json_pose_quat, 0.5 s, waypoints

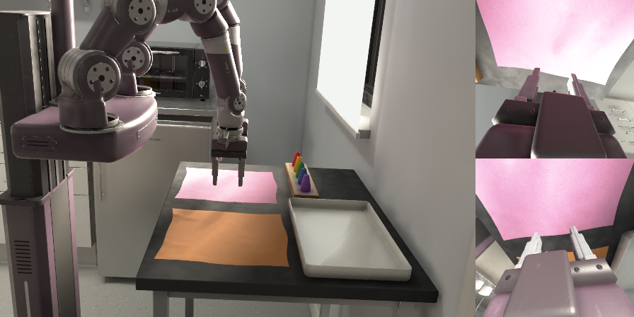R 349 62 914, 0 1 -100, 100 1 0, 59. L 352 278 913, 0 0 -100, -100 0 0, 57. Base. Camera 376 -1165 1373, 0 95 -31, 100 2 5
{"right": {"position": [0.349, 0.062, 0.914], "rotation": [0.002, -0.702, -0.712, -0.002], "gripper": 0.059}, "left": {"position": [0.352, 0.278, 0.913], "rotation": [0.000, -0.707, 0.707, -0.002], "gripper": 0.057}, "base": [0.000, 0.000, 0.000]}

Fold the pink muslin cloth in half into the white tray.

{"right": {"position": [0.346, 0.058, 0.873], "rotation": [0.000, -0.707, -0.707, -0.002]}, "left": {"position": [0.351, 0.278, 0.873], "rotation": [-0.004, -0.707, 0.707, 0.001]}}
